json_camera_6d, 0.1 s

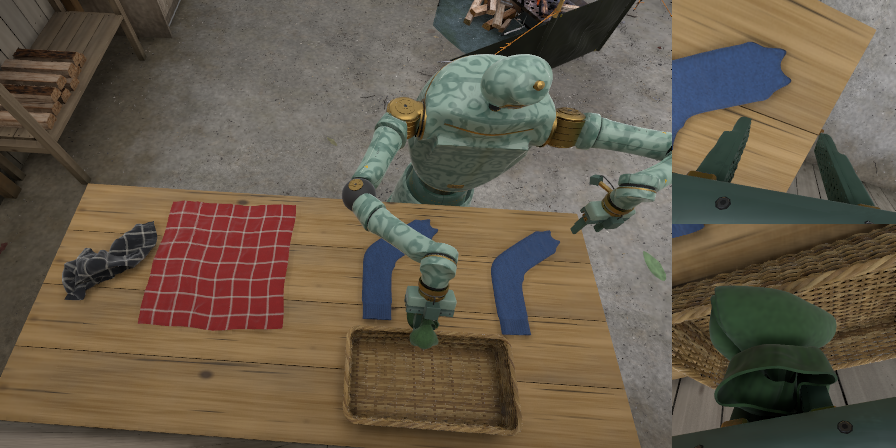R 216 268 952, -7 88 47, 99 10 -3, 22. L 732 13 1114, -1 48 88, 100 -8 6, 60. Base. Camera 1900, 1 -48 -88
{"right": {"position": [0.216, 0.268, 0.952], "rotation": [0.075, -0.465, 0.882, 0.995, 0.097, -0.033], "gripper": 0.022}, "left": {"position": [0.732, 0.013, 1.114], "rotation": [-0.097, -0.873, 0.479, 0.995, -0.080, 0.056], "gripper": 0.060}, "base": [0.000, 0.000, 0.000]}

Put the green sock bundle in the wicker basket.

{"right": {"position": [0.198, 0.297, 0.940], "rotation": [0.065, -0.443, 0.894, 0.996, 0.090, -0.027], "gripper": 0.021}, "left": {"position": [0.733, 0.013, 1.115], "rotation": [-0.097, -0.873, 0.478, 0.995, -0.080, 0.056], "gripper": 0.060}, "base": [0.000, 0.000, 0.000]}
